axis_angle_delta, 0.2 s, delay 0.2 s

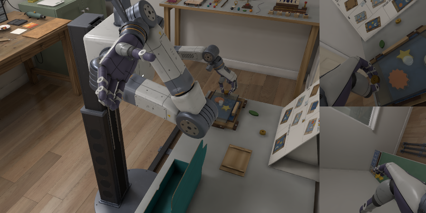R 301 -534 644, 66 -75 5, -62 -58 -53, 96, tips 15 -12 123, 21 106 124, 4 106 125, -13 107 122, -28 104 102. L 420 386 51, 0 1 -100, -100 5 0, 19, tips 17 -27 124, 24 -61 126, 6 -61 125, -10 -43 56, -22 -41 51. Base. Camera 524 -985 940, -27 76 -59, 95 31 -3

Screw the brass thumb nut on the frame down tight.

right position: 0.0 0.0 0.0
left position: 0.0 0.1 0.0; rotation: 0.00 0.00 -1.00 11.0; gripper: 0.3; thumb: -0.2 -2.4 -0.8; index: -0.3 1.4 -0.5; middle: 0.0 0.9 -0.4; ring: 0.0 0.0 0.0; little: 0.1 0.0 0.1
base: 0.0 0.0 0.0
